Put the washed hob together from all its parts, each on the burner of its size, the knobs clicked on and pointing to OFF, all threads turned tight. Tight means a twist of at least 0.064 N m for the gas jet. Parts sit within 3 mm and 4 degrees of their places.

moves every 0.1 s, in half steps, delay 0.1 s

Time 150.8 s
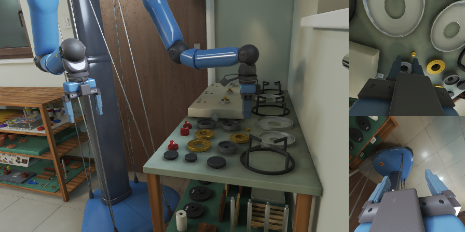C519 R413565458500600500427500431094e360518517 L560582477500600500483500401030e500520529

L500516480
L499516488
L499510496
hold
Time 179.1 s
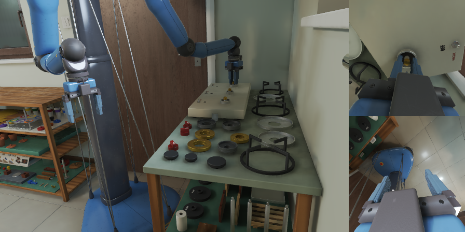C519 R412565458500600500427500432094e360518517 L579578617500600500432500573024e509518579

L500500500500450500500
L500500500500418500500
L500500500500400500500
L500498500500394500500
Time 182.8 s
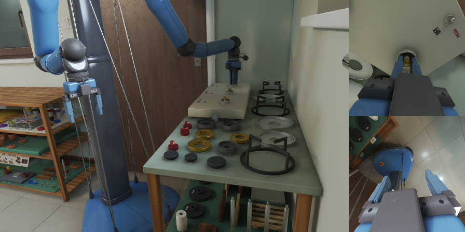C519 R413565458500600500427500432094e360518517 L579578617500600500475500597015e509518579

hold
hold
L500498500500508500500
L500498500500522500500
L500498500500548500500
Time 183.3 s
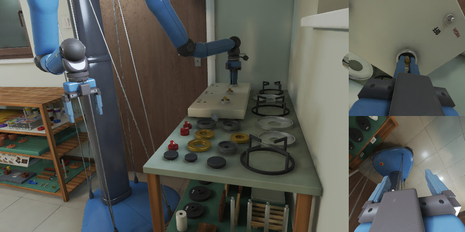C519 R413565458500600500427500431094e360518517 L579578617500600500480500598014e509518579

L500498500500580500500
L500498500500600500500
L500498500500606500500
L500498500500606500500
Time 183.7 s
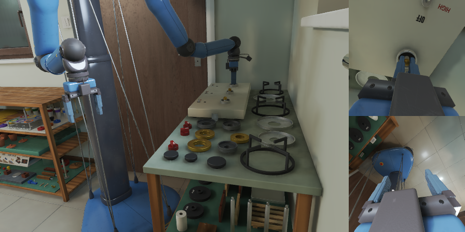C519 R413565458500600500427500431094e360518517 L579578617500600500542500591014e509518579

L500498500500606500500
L500498500500606500500
L500498500500606500500
L500498500500606500500
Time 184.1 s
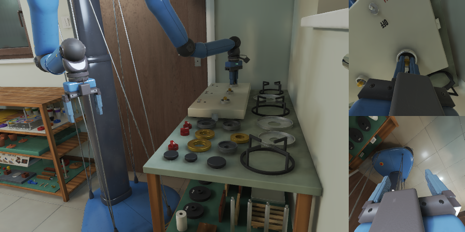C519 R413565458500600500427500431094e360518517 L579578617500600500591500542014e509518579

L500498500500606500500
L500498500500606500500
L500498500500606500500
L500498500500606500500
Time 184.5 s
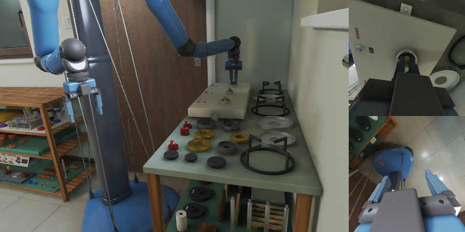C519 R413565458500600500427500431094e360518517 L579578617500600500593500463014e509518579

L500498500500606500500
L500498500500606500500
L500498500500608500500
L500498500500606500500
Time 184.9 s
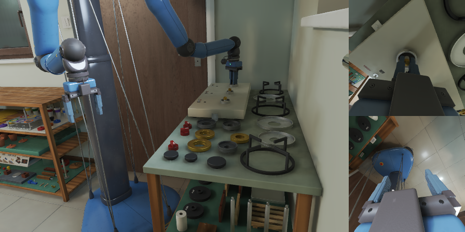C519 R413565458500600500427500431094e360518517 L579578617500600500537500407014e509518579

L500498500500606500500
L500498500500602500500
L500498500500590500500
L500498500500564500500
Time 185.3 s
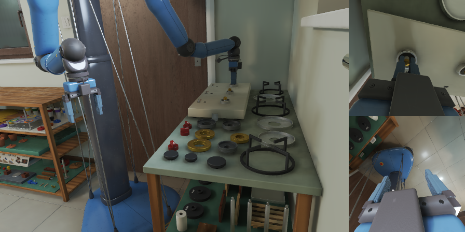C519 R413565458500600500427500432094e360518517 L579578617500600500452500412015e509518579

L500498500500530500500
hold
hold
L500498500500502500510
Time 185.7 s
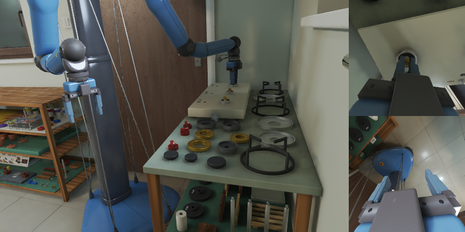C519 R413565458500600500427500431094e360518517 L579578616500600500436500423014e509518579

L500498500500502500509
hold
hold
hold
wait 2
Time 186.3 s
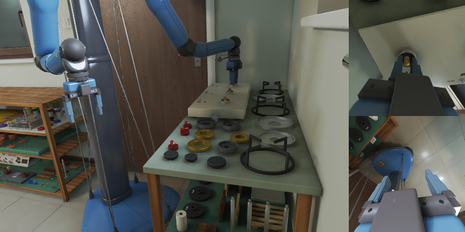C519 R413565458500600500427500431094e360518517 L579578617500600500435500424023e509518579

hold
L499488498
L501474494
L505466484
L510468473500502500500
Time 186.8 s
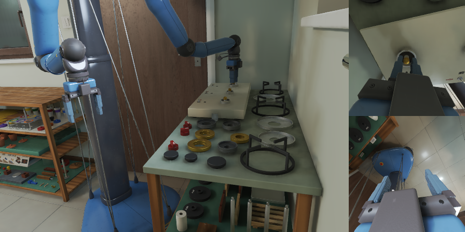C519 R413565458500600500427500431094e360518517 L580574616500600500435500424023e509518578

L515480462500508500500
L518490450500512500500
L527496428500516500500
L533500409500518500500
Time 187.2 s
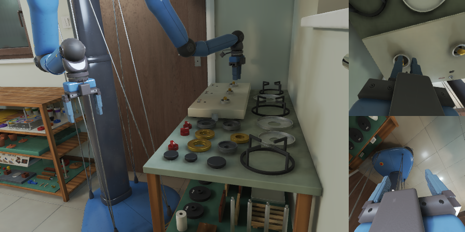C519 R413565458500600500427500431094e360518517 L583570606500600500430500428023e510518574

L536500403500520500500
L536500400500520500500
L536504403499522498500
L535510408497524500500
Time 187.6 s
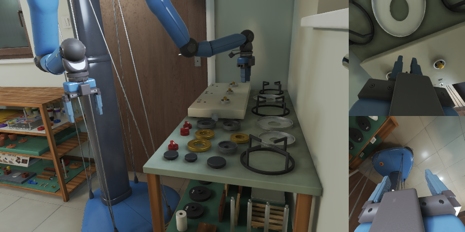C519 R413565458500600500427500431094e360518517 L591570584500600501420500440023e514518566

L532522418498518501500
L525536432500510500500
L517550456
L510554476499502498500
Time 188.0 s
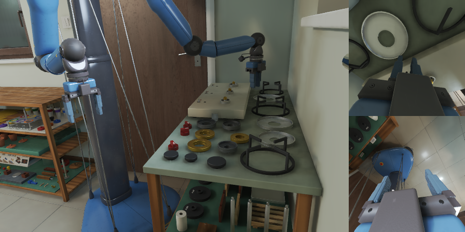C519 R413565458500600500427500431094e360518517 L598577567500600500413500450023e519515561

L503542488
L502524496
L500510500
hold
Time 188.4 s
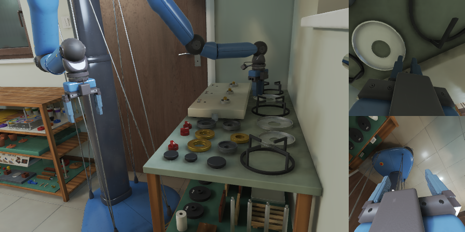C519 R413565458500600500427500431094e360518517 L599585565500600500413500450023e520515560

hold
hold
L504508502
L507518503
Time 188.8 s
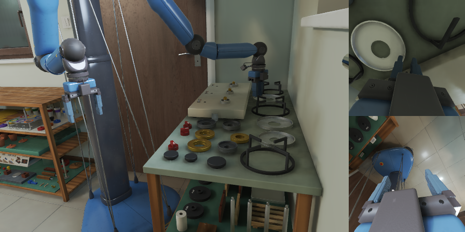C519 R412565458500600500427500431094e360518517 L599586565501600500413500450023e520514560

L507526503
L507530503
L504526502
L500520500
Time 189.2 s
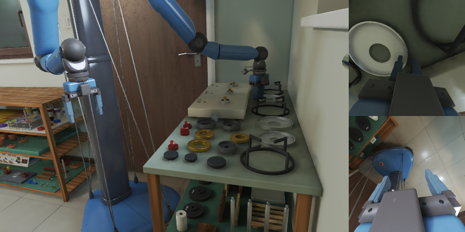C519 R413565458500600500427500431094e360518517 L600591565500600500413500450023e523512561

L499512498
L500502500
hold
L500500500501500502476
L500500500
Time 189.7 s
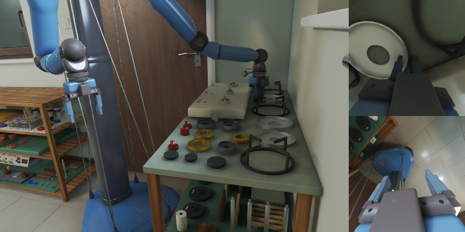C519 R413565458500600500427500431094e360518517 L600593565500600500413500450023e524512561

hold
hold
hold
hold
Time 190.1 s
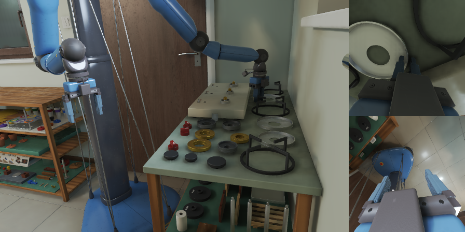C519 R413565458500600500427500431094e360518517 L600594565500600500413500450004e524511561

hold
hold
L498486501
L497468502
